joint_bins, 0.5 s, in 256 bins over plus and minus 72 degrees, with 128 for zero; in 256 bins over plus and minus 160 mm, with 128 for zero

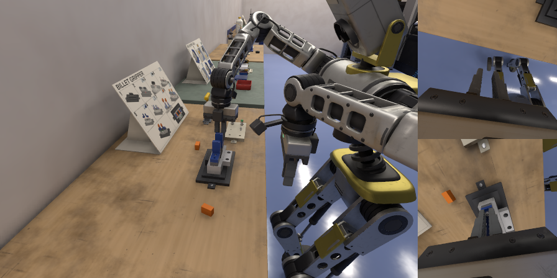R joints 122 18 -130 98 -60 60 169, 438 -84 92, 0 0 -100, -95 30 0, 8. L joints 120 68 -106 138 -73 90 59, 289 229 152, 0 0 -100, -17 -99 0, 21. Torso joints 379. Base. Camera 466 697 507, 1 -88 -48, -100 -2 0

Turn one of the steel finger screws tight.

128 128 128 128 128 128 129 54 128 128 128 128 128 128 128 49 128 128 128 128
